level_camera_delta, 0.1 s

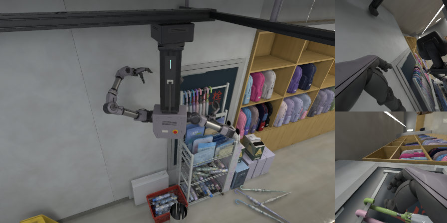R 523 1053 1799, -29 -64 71, 93 0 37, 25, tips 15 27 124, 22 67 125, 5 67 125, -13 67 122, -32 68 110. L -174 654 1558, 49 81 31, -50 55 -67, 96, tips 15 12 123, 26 -105 124, 5 -106 125, -16 -106 122, -40 -102 103. Base. Camera 2579, 0 55 84, 100 -1 0

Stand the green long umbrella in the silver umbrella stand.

R496474515500500500499t500500500i500500500m500500500r500500500l500500500 L500500500 B500500500
